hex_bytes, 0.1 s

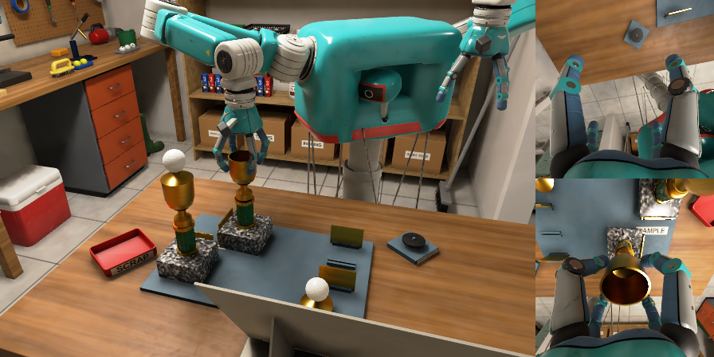R -59 375 753, -1 100 -1, -47 0 88, 60, tips 0 -37 123, 37 0 123, 0 37 123, -36 0 123. L 398 238 768, 0 100 0, -96 0 -28, 126, tips 0 73 123, 73 0 123, 0 -73 123, -73 0 123. Camera 586, -1 48 88, 100 2 0

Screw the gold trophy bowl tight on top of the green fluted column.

7FF8017FC7FA8027F1A118008437ED79A8007E080079B7E086C8007DA800800800800800800000800800800800800800800800800800800800
